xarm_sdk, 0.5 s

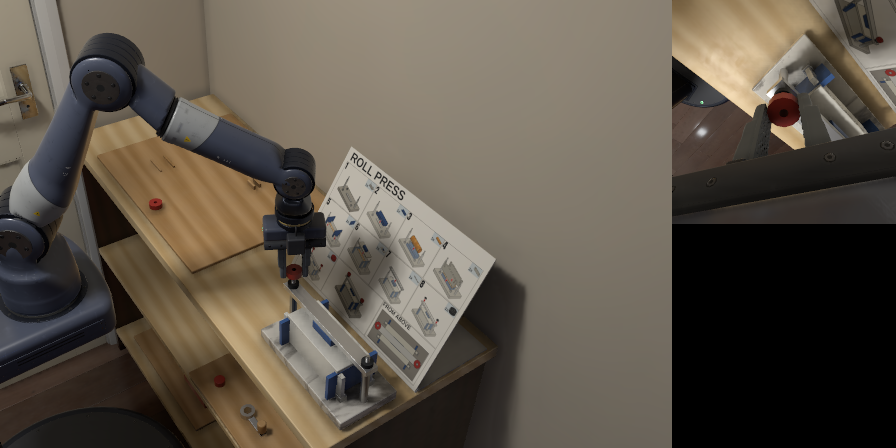R 441 -299 165, 0 0 -100, 86 -51 0, 30. Base. Camera -165 -1126 1122, 50 59 -63, 78 -62 4
arm.set_servo_cartesian([440.7, -299.2, 164.8, 179.9, -0.3, 59.1])
arm.set_gripper_position(233)
base.move(0.0, 0.0, 0.0)

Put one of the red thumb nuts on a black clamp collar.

arm.set_servo_cartesian([439.9, -298.8, 155.9, 179.9, -0.3, 59.1])
arm.set_gripper_position(3)
